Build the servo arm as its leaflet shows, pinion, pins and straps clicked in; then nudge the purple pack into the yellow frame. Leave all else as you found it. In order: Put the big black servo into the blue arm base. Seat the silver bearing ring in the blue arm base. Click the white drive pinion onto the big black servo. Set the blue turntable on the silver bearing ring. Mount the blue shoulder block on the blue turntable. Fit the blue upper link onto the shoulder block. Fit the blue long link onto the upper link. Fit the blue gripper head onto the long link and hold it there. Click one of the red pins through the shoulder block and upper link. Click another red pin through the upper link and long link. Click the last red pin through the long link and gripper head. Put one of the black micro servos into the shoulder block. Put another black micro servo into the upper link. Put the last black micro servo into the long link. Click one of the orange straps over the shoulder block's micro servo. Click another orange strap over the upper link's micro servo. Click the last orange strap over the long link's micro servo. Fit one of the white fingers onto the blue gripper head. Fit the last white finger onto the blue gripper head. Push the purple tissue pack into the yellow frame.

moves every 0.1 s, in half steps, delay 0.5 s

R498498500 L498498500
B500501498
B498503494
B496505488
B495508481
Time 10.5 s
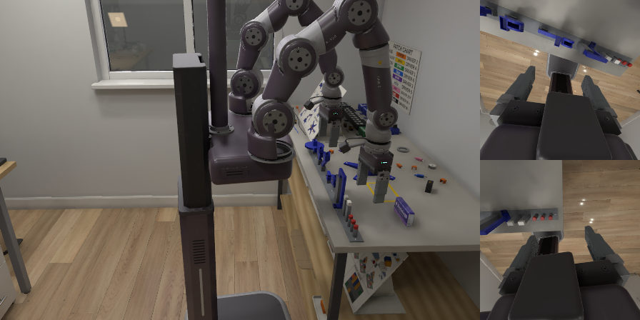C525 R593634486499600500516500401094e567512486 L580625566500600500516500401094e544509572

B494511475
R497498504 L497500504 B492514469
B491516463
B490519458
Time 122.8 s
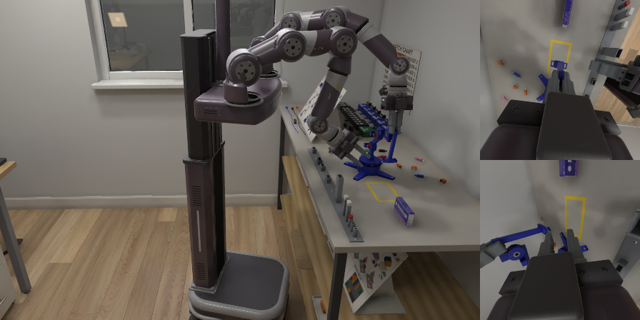C525 R612643556575566499435574484029e579537558 L639618566501598479400501498009e587526608

R464516427507510537500
R475512454507506525500
R479510461504504520500
R481510465505504517500
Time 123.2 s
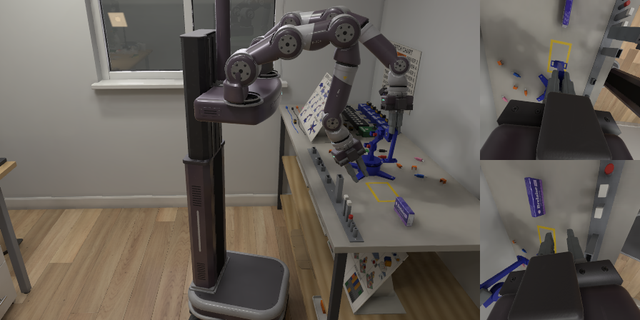C525 R602648532544589491411542483029e576528539 L639618566501598479400501498009e587526608

R482514471507502517500
R483526475509502515500
R486538482507504515500
R490528490
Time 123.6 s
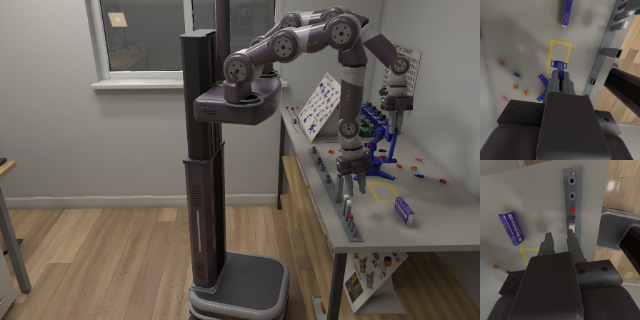C525 R594652516517598494402517491029e572527526 L639618565501598479400501498009e587526608

hold
R496500503500500500500
hold
hold
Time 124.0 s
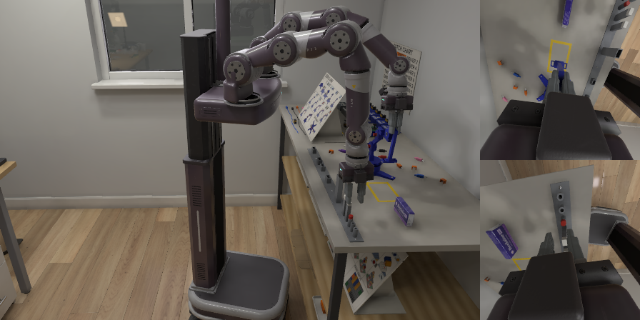C525 R590657510504600499400504494029e571532519 L639618565501598479400501498009e587526608

hold
hold
R501496504
hold
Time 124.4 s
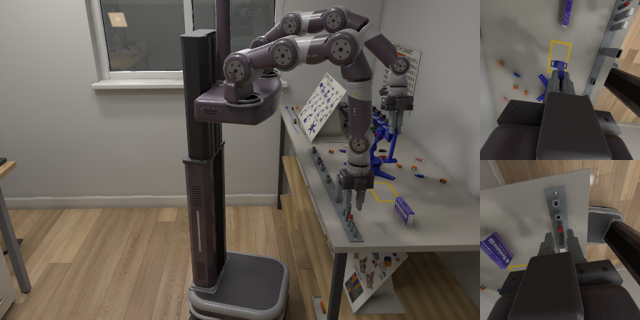C525 R589661508500600501400500495029e572536518 L639618565501598479400501498009e587526608

hold
R499498504
hold
R498498502
R498504500500502500500
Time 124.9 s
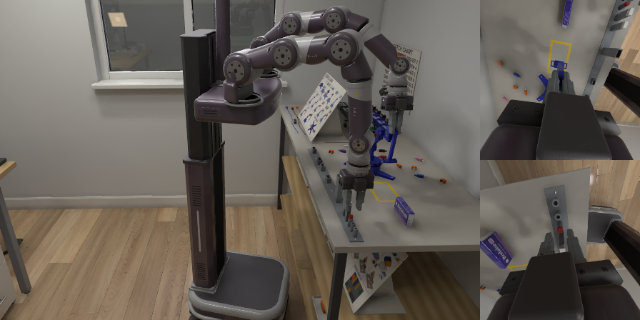C525 R590660508500600501400500495029e572536518 L639618565501598479400501498009e587526608

R496522501498504500500
R496536503498506500500
R498536502
R500526502
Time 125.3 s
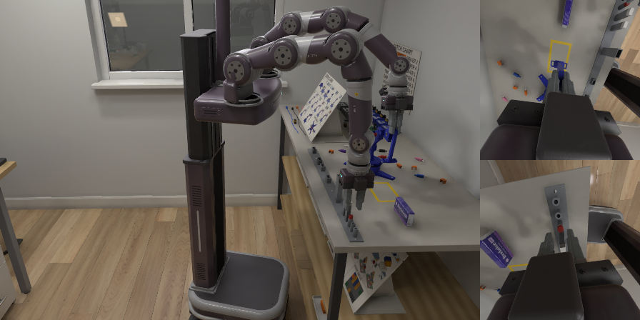C525 R590660509500600501400500495029e572536518 L639618565501598479400501498009e587526608

R498512502
hold
hold
hold
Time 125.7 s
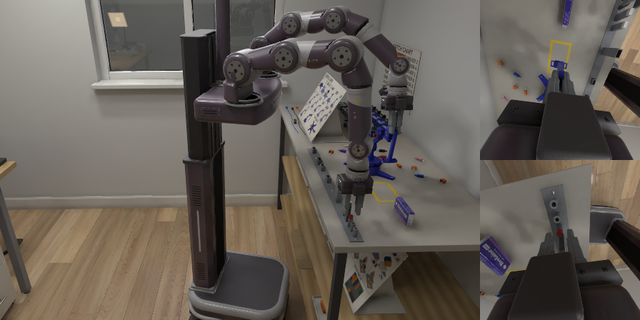C525 R589667509499600500400499498029e573543518 L639618565501598479400501498009e587526608

R498498502500500500471
hold
hold
hold
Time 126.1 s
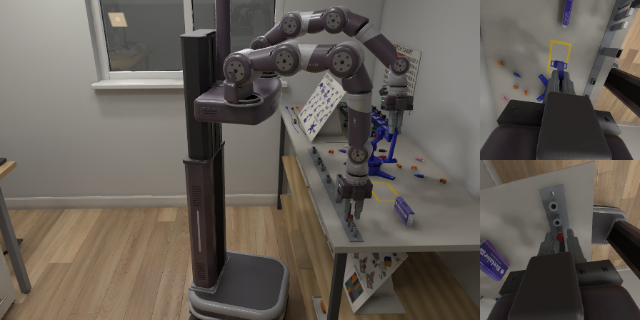C525 R589669509499600500400499498029e574544518 L639618565501598479400501498009e587526608

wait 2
R500478500
R500456502500500498500
R506440511494500489500
R515434524489498476500
R526448550487498464500
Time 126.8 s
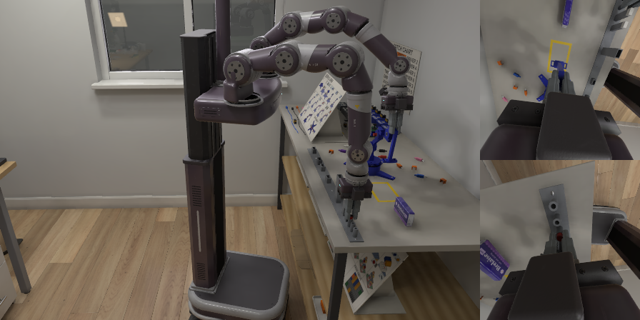C525 R589669509499600500400499498013e574544518 L639618565501598479400501498009e587526608

R536464575487498454500
R540466584490496449500
R540464586494494446500
R540462586500494445500
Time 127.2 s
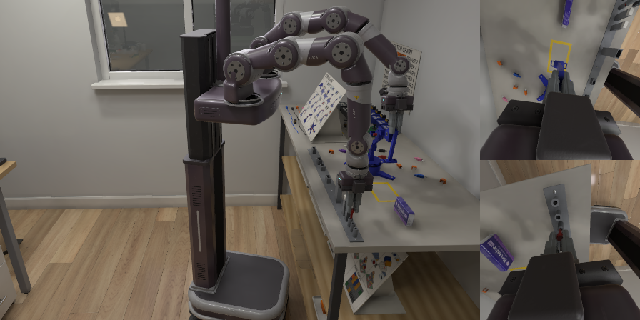C525 R590661509504600498400504498013e573536519 L639618565501598479400500498009e587526608

R538460584504496444500
R536456583506498444500
R535454581506500446500
R533454581506500446500
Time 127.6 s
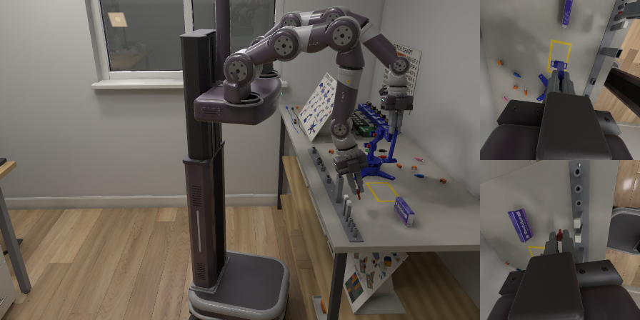C525 R598652523535593489406534495013e574529531 L639618565501598479400501498009e587526608

R532452582508498446500
R532452582512496445500
R529452580514494446500
R527452578512492447500
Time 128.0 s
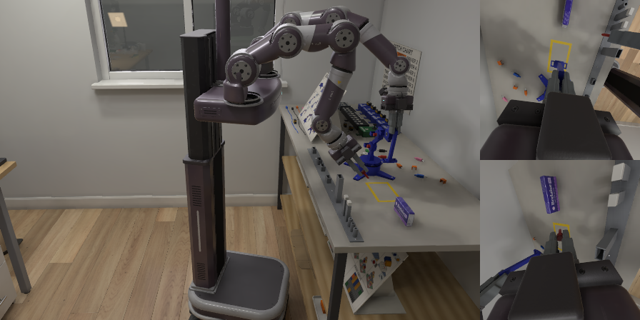C525 R607642541569571490428569493013e577533546 L639618565501598479400501498009e587526608

R526456573513492451500e469548553 Le502502500
R526466554511494463500e471534530 Le502500500
R526478532506496479500e490520510 Le502500500
R517490513502498489500
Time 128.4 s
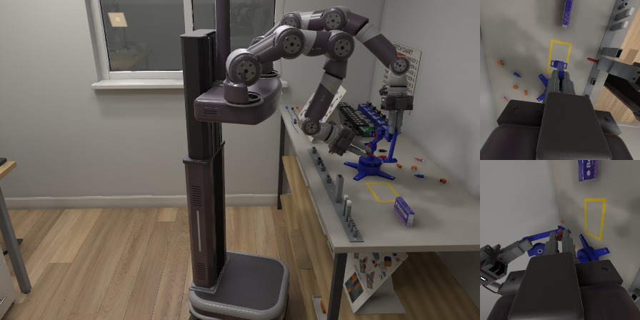C525 R616631560594535495465594499013e577546569 L639618566501598479400501498009e587526608

hold
hold
hold
hold
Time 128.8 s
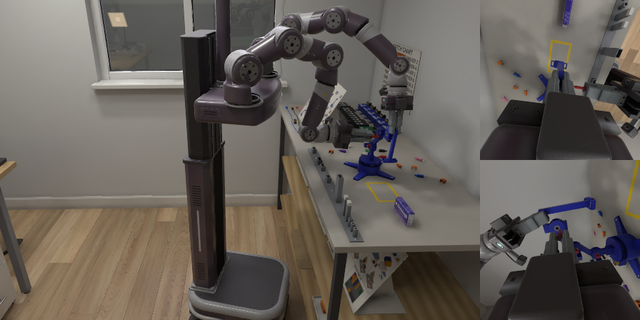C525 R623622574600504501496600506013e573553577 L639618566501598479400501498009e587526608

hold
hold
R498500498
hold
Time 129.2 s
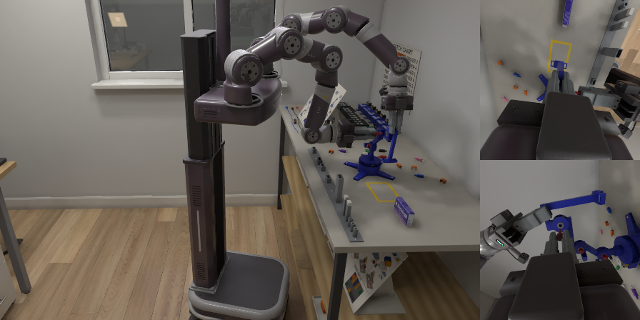C525 R624622574600501502499600506013e573554577 L639618566501598479400501498009e587526608

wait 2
R500498500
R504498501
R508498500502500500500
R510498500
R510500500
R508500500
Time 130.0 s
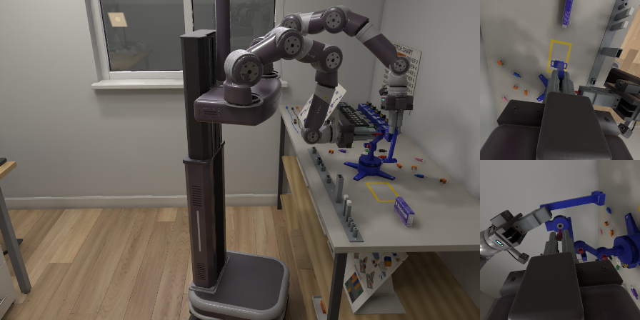C525 R624622574600501502499600506013e573554577 L639618566501598479400501498009e587526608

R508498500
R508498500
R508498500
R508498500
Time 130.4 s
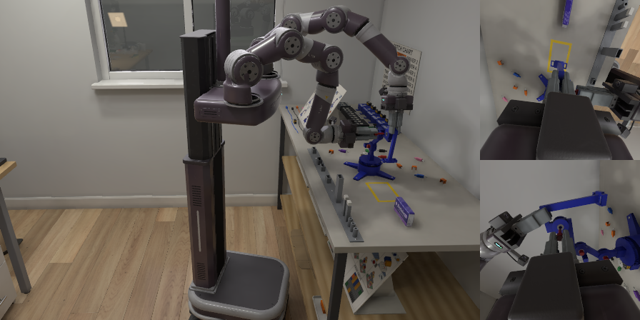C525 R626622574600501502499600507013e573554576 L639618566501598479400501498009e587526608

R508498500
R510498500
R510498500
R510498500
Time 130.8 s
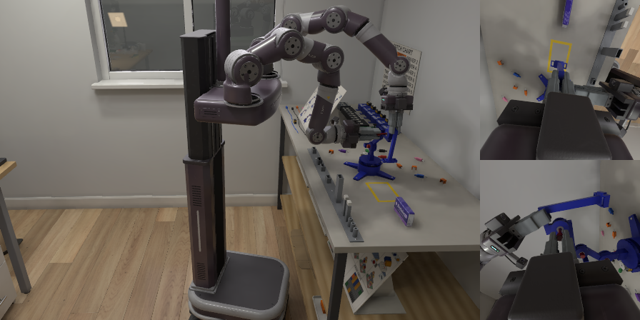C525 R629622574600501502499600507013e574554575 L639618566501598479400501498009e587526608

R510496500
R511496502
R513498502
R514498501
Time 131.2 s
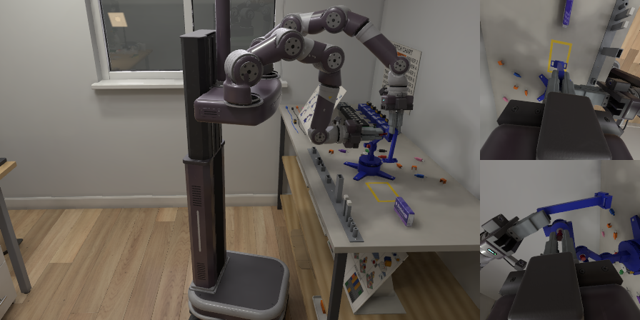C525 R631622574600501502499600507013e574554575 L639618566501598479400501498009e587526608

R514498501
R513498502
R513496502
R514496501
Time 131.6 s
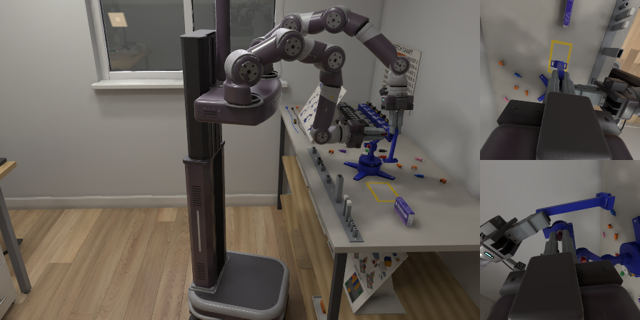C525 R633622574600501502499600507013e575553574 L639618566502598479400501498009e587526608

hold
R510498500
R504498501
R500498500
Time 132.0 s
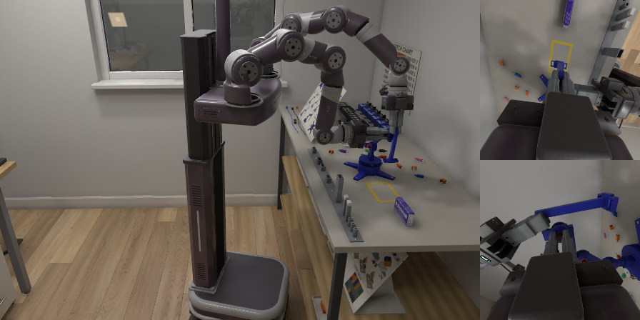C525 R635622574600501502499600507013e575554574 L639618566502598479400502498009e587526608

R496498501
R494496501
hold
hold
R498498500502500498513 L496498501500500500512
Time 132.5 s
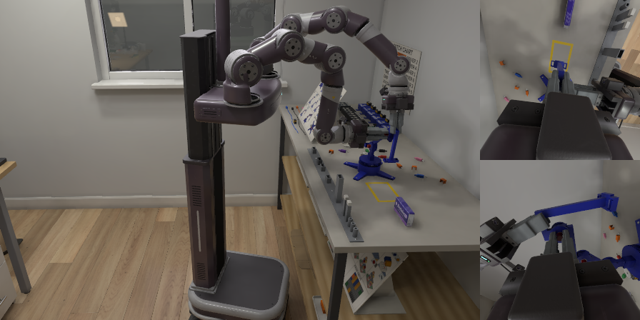C525 R635622574600501502499600507013e575554574 L640618566502598479400502498009e587526608

hold
hold
hold
hold
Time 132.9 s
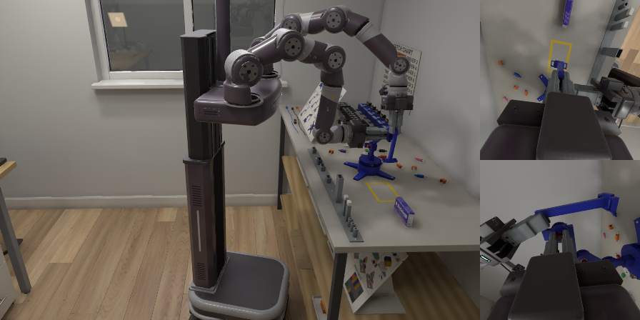C525 R635622574600501502498600507013e575553574 L639618566501598479400501498009e587525608

hold
hold
hold
hold
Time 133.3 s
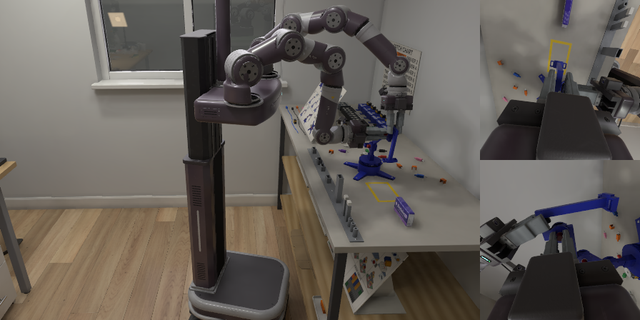C525 R635622574600501502499600508026e575554574 L639618566501598479400501498021e587525608

hold
L498498498
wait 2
R473498499 L497476505500498500523
R450498493 L495454515500496500500
R444496470500506500500 L484456548502490500500
R450496440500514500500 L474470580504484501500
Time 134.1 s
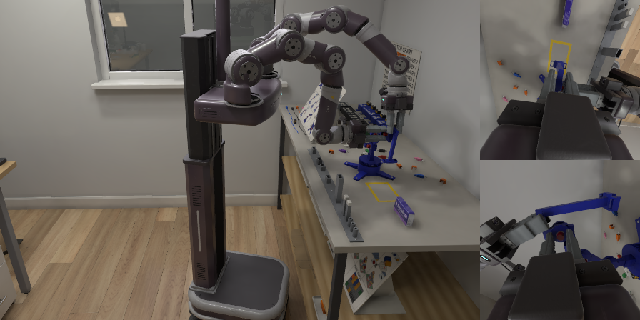C525 R635622574600501502499600507026e575554574 L639618565501598479400501498021e587525608

R473496411500522498500 L469486595504480501500
R496494393500526498500 L468500604504478501500
R501494384500528500500 L467506606504478501500
R496496383500528500500 L465506606504478501500
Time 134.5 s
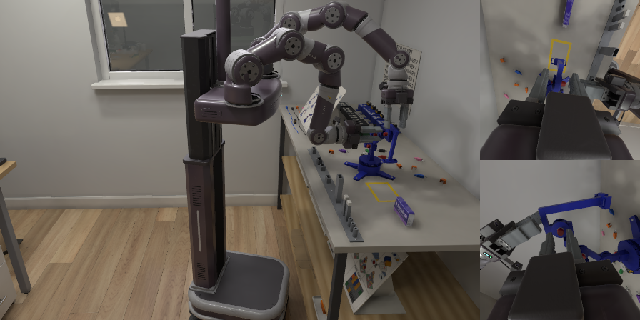C525 R628622573600501501499600508026e574554575 L638612568502598479400501495044e585522609

R489496384500528500500 L463504607504478501500
R483494387500530500500 L463504607504478501500
R477492386500530500500 L463504607504476501500
R473492387500528500500 L465504606505476503500
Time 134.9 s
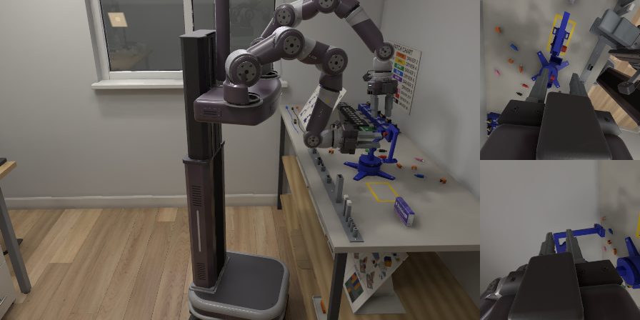C525 R623621550598501482500600507026e575554562 L631610593505598482402501478044e579508623

R467494388500528500500 L465504606505478503500
R461496389500530500500 L465502606505478503500
R454496393500530500500e490498437 L465500608506478501500
R448494396500530500500e488498435 L465500608506478501500
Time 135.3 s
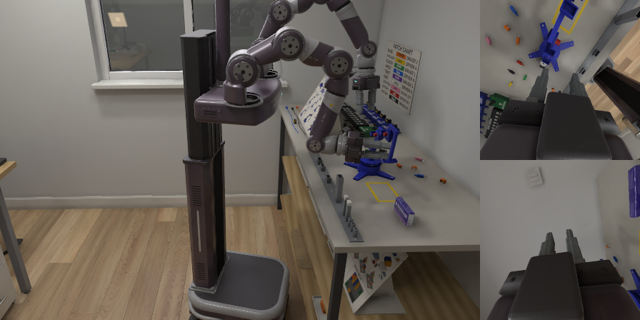C525 R620621525593501462502600507026e575553547 L624611616508599485408501461044e575502634

R442494399500530500500 L465500606505478503500
R439494402500528500500 L465500606505476503500
R433494405500528500500 L463502609505476503500
R430494407500530500500 L463500609505478503500
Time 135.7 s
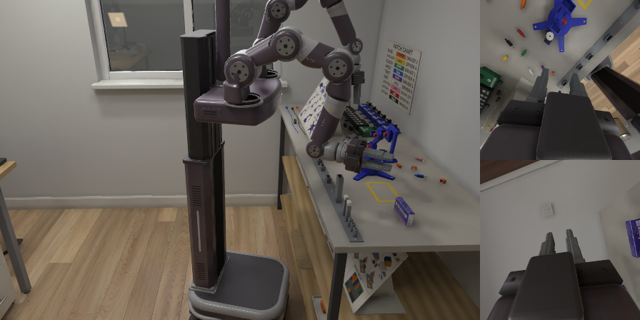C525 R613620503584501446503600507026e573552535 L618612637509599488415501448044e572499643

R425494412500530500500 L465500606505478503500
R419494415500528500500 L467500608505478503500
R416496420500528500500 L465502608505478503500
R411496425500530500500 L465506606505478503500
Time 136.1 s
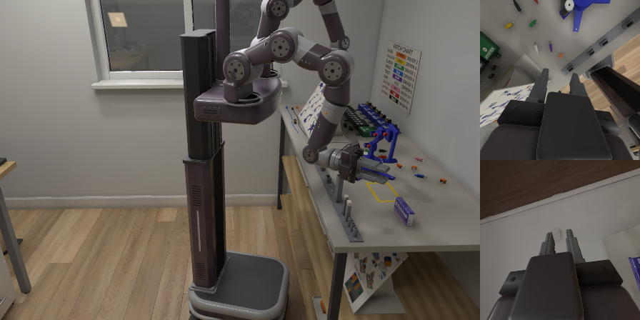C525 R599619479569501428505600506026e567551517 L610612664509599492427501432044e567497657

R408494432500530500500 L467516606505478503500
R404494434500528500500 L467526606503476504500
R401494439498528500500 L468538600502476502500
R398494446498528500500 L469550593504478501500
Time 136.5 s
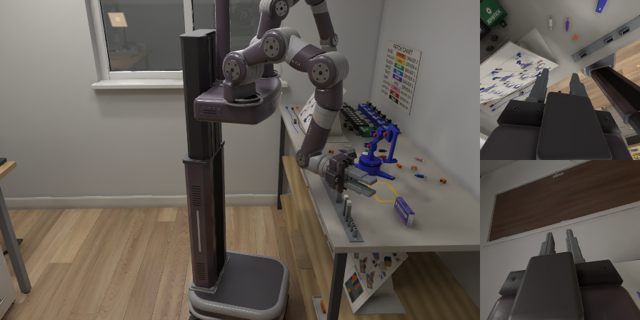C525 R582618460553501415506600505026e558550505 L602612687508600495439501421044e564498669

R395494450500528500500 L470562589505478503500
R398494456500528500500 L473568586503478504500
R418496464500524500500 L473570584503478504500
R440496475500516500500 L473570584505476503500
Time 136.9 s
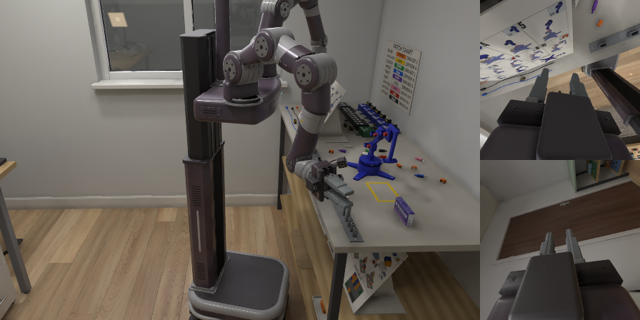C525 R564617448536501407506600503026e550549497 L596617707507600497452501413044e563502679

R467498488500510500500 L473570584504476501500
L473570584502478502500
L473570584503478504500
L473570584503478504500
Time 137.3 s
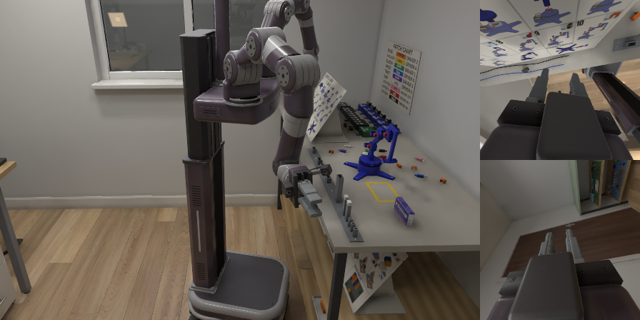C525 R542616437517500401507600502026e537548489 L590630726505600498467500406044e563514694

L473570582504478501500
L474568576504478501500
L482560554502484502500
L489550530502490502500
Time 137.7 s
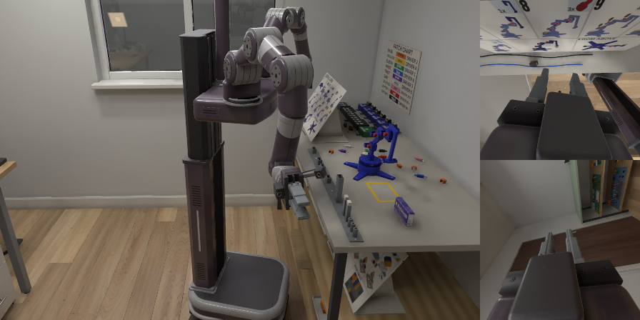C525 R536616435511500401507600501026e533548487 L584646745503600499483500401044e561531706

L496528511
L498508502
hold
hold
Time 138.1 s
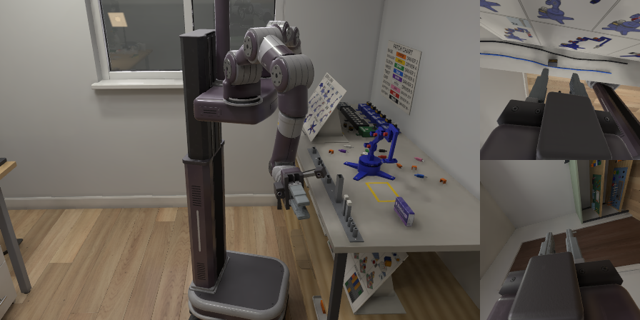C525 R536616435511500401507600501026e534548487 L579662763501600500500500400044e557558716

hold
hold
L500500500
L502500500
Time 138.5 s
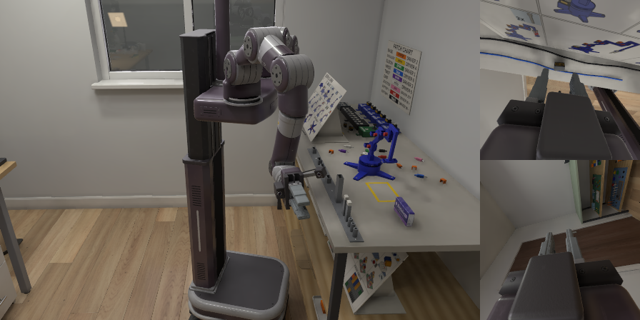C525 R537616435511500401507600501026e534548487 L578666764501600501502501400044e557563716

hold
hold
hold
L496508501500492500500
L496516501498484500500
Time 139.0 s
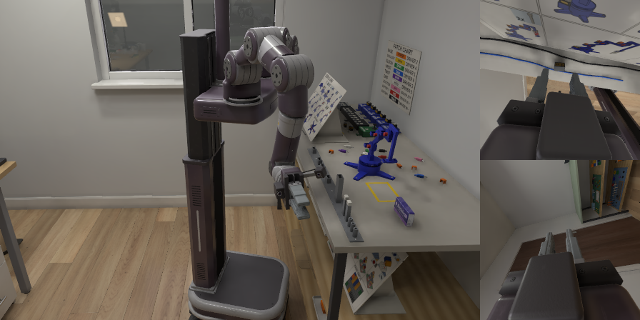C525 R536616435511500401507600501026e534548487 L578666764501600501502501400044e557563716

L496524501498486500500
L496526501500490500500
L498526498500494500500
L500522500
L500512500
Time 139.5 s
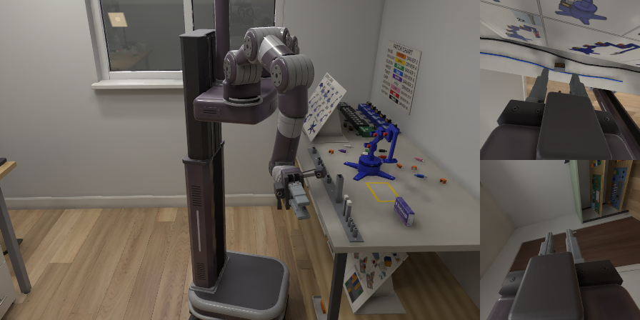C525 R536616435511500401507600501026e534548487 L578668764501600501507501400044e557566716

hold
hold
L498498498500500500460
L498498500500500500460
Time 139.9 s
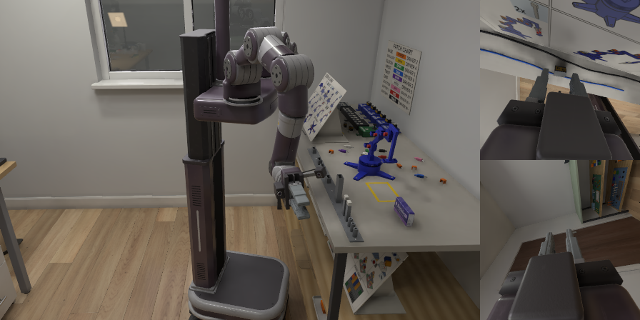C525 R536616435511500401507600501026e534548487 L578673765500600500513500401044e556573715

L498498500500500500460
L500498498500500500490
L500498498502500500490
L500498500502500500490
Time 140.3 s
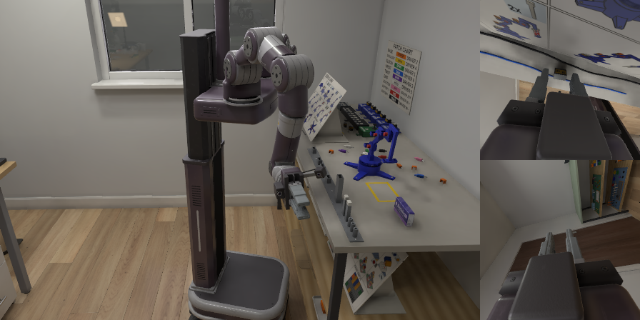C525 R536616435511500401507600501026e534548487 L578675765500600500513500401044e556573715

hold
hold
L498498498
hold
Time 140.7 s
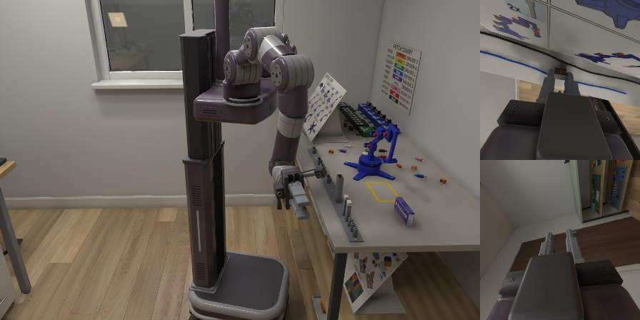C525 R536616435511500401507600501026e534548487 L578675765500600500513500401023e556573715

hold
L498476500
L499452494500502500500
L498444466498506502500
L494446436499508504500
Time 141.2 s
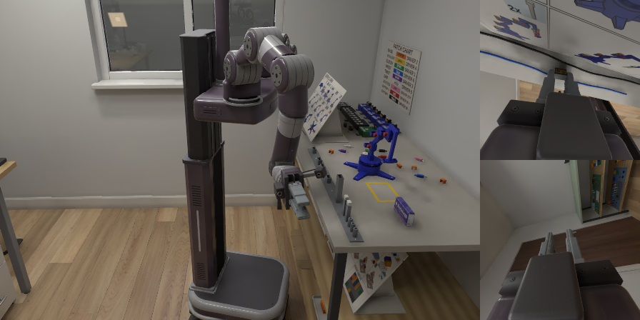C525 R536616435511500401507600501026e534548487 L578675765500600501513501401023e556573715

L492450416501510506500
L493456406499512506500
L494458403499512504500
L495456405499512504500
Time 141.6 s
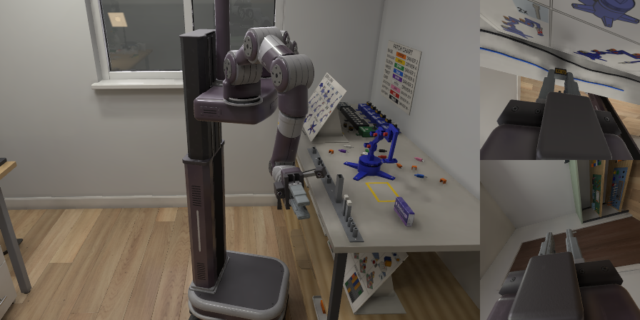C525 R537616435511500401507600501026e534548487 L578670764501600501513501401023e557566716

L493454408497512505500
L493452408496514503500
L493452408498514500500
L493452410498512500500
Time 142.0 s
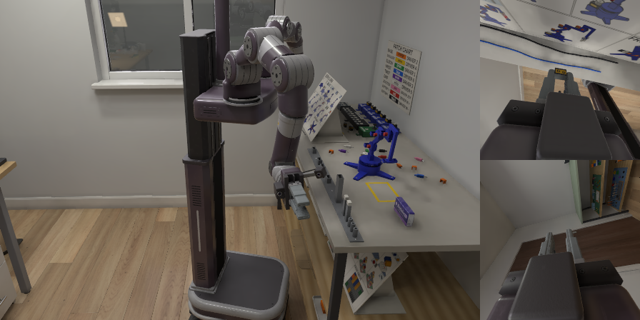C525 R536616435511500401507600501026e534548487 L577660748497600503505503400023e560545711

L493452410496514501500
L493452408496514501500e499448441
L493454410496512501500e495450438
L494456416494512501500
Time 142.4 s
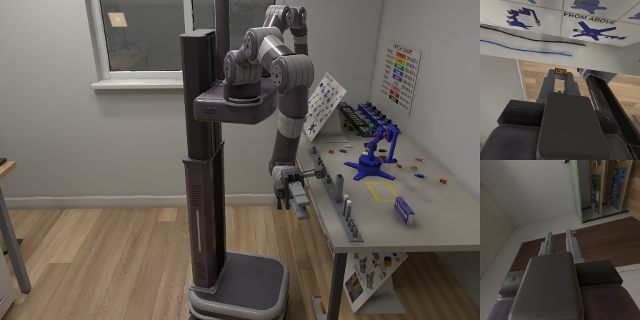C525 R537616435511500401507600501026e534548487 L576648725495600503494503400023e563525698

L495464432494510499500
L495476452496508499500
L498488476
L499496492
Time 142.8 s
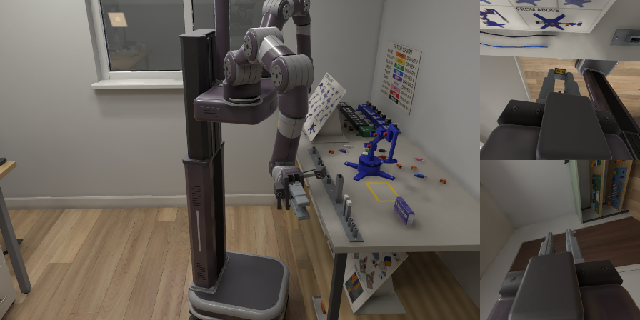C525 R537616435511501401507600501026e534548487 L575638705495600503484503401023e562513685

hold
hold
R498498500 B500500499
B498502493
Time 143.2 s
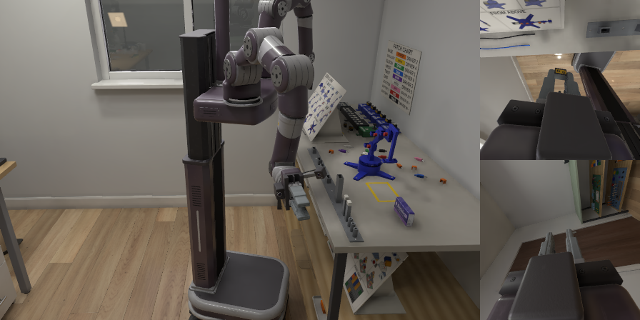C525 R536616435511501401507600501026e534548487 L574631692496600501477501403023e561507678

B495505482
B492509470
B489513459
B487516448
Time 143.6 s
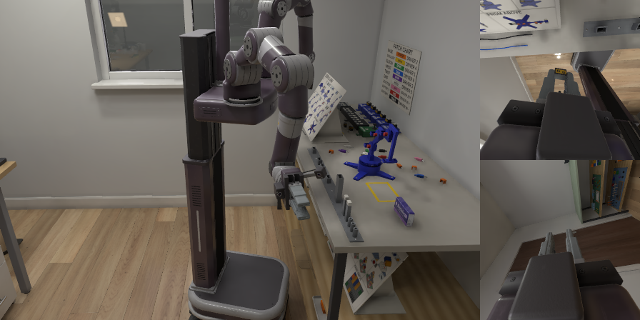C525 R537616435511501401507600501026e534548487 L574631691496600501477500403023e561507678

B485519439
B483521433
B482522429
B481523425
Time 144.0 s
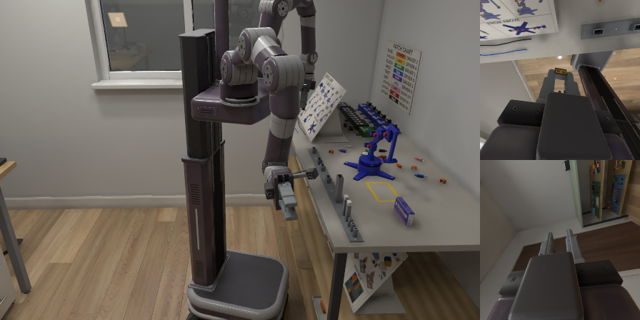C525 R526616435505501400507600501026e526548488 L577631689496600501472500404023e564507677

B481523425
B482523428
B483522432
B484519438
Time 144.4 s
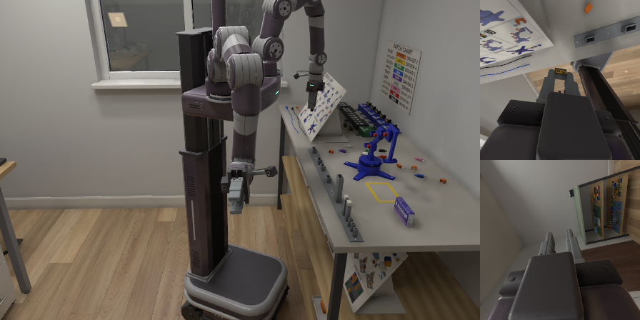C525 R492616443487501401507600500026e501548495 L588631684496600502455500410023e572507674

B486516446
B489513456
B492510468
B495506480
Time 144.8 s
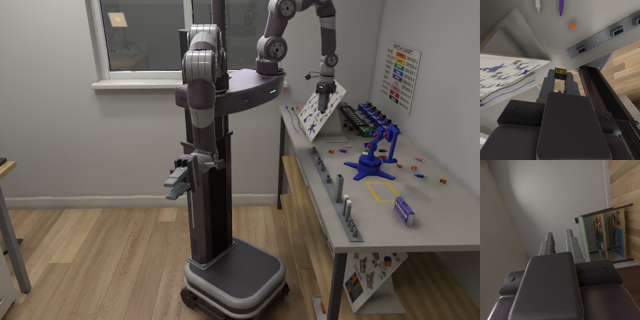C525 R446616464463501407507600498026e465548514 L600631673497600503434500425023e583507666

B498503491
B498503492
B495506483
B491511470
